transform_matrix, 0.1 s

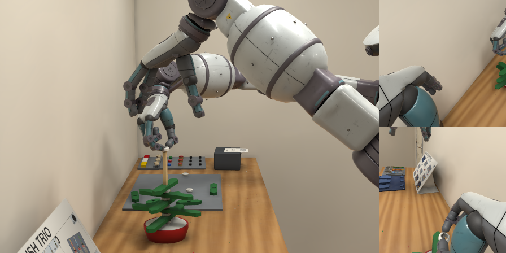R 744 308 253, -36 10 -93, 27 96 -1, 8, tips 25 36 133, 26 75 136, 9 54 83. L 574 643 423, 0 0 -100, -100 0 0, 119, tips 21 14 152, 30 -130 154, 6 -130 154. Base. Camera 59 1730 585, 39 -91 -17, -92 -39 -1
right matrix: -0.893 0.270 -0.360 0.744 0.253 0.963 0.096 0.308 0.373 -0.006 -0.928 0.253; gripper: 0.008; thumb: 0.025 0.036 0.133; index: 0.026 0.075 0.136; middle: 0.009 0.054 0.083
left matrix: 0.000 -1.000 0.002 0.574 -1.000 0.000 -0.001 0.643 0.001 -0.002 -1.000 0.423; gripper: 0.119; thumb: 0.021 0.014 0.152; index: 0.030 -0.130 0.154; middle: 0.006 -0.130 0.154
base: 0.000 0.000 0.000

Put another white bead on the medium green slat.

right matrix: -0.892 0.270 -0.362 0.743 0.252 0.963 0.098 0.308 0.375 -0.004 -0.927 0.238; gripper: 0.000; thumb: 0.025 0.039 0.132; index: 0.027 0.072 0.135; middle: 0.009 0.055 0.083
left matrix: 0.001 -1.000 0.001 0.575 -1.000 -0.001 0.000 0.643 0.000 -0.001 -1.000 0.422
